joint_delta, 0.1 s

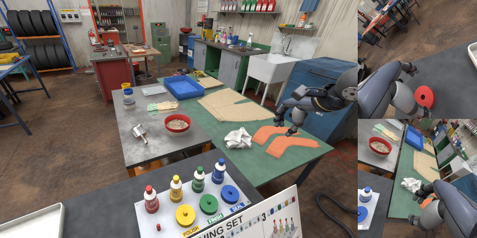R joints 130 71 -118 110 83 -64 38, 537 -343 1221, 1 0 -100, 100 4 1, 32, tips 15 23 124, 24 71 126, 6 71 125, -10 41 66, -22 40 60. L joints 90 114 -124 59 129 -27 -30, 156 842 959, 0 -1 -100, -71 -71 1, 88, tips 15 5 124, 24 -98 125, 6 -98 125, -10 -40 66, -22 -39 60. Torso joints 808. Base. Head 0 35. Camera 138 0 1537, 82 0 -57, 0 -100 0

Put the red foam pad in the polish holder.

R500499500499500500500501t500501500i500500500m500500500l500500500 L621474381397537496463499t500500500i500500500m500500500r500500500l500500500 B500500500 E501500
